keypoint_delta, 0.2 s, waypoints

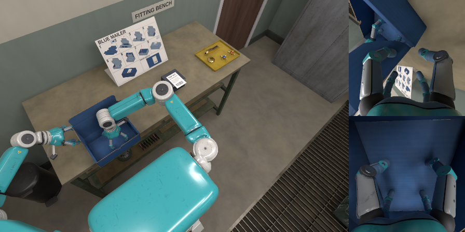R -290 965 435, 0 100 -1, -11 -1 -99, 92, tips 0 -53 123, 55 0 123, 0 53 123, -51 0 123. L -454 856 401, 55 71 45, -55 71 -45, 65, tips 0 39 123, 37 0 122, 0 -39 123, -39 0 123. Base. Camera 1820, 3 85 52, 100 -3 0

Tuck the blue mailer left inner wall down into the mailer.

R504512501498501495498500504t500500500i501500501m500500500r502500500 L476497490503496502498502499t500500500i510500502m500500500r500500500 B500500500
